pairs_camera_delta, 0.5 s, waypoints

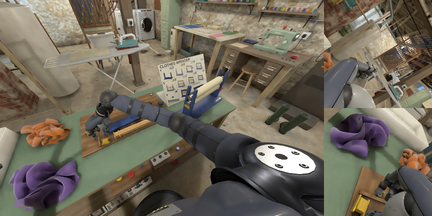R -310 134 554, 0 70 71, -94 25 -24, 20, tips 15 22 124, 15 71 125, 6 44 74, -10 41 66, -22 39 60. L -465 132 278, 36 -78 52, 93 28 -23, 96, tips 15 12 123, 21 -106 124, 4 -106 125, -13 -107 122, -28 -104 102. Base. Head -26 46. Camera 582, 0 -70 -72

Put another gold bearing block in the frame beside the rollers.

R: position x=-4 y=+16 z=+12 rotation rx=+0.0 ry=-0.1 rz=+0.4 thumb thumb_x=+0 thumb_y=+0 thumb_z=+0 index index_x=+0 index_y=+0 index_z=+0 middle middle_x=+0 middle_y=-1 middle_z=-1 ring ring_x=+0 ring_y=-1 ring_z=+0 little little_x=+1 little_y=+0 little_z=+0 | L: position x=+1 y=-1 z=+0 rotation rx=+0.0 ry=+0.0 rz=+0.1 | base forward=+0 left=+0 turn_left=-0.1
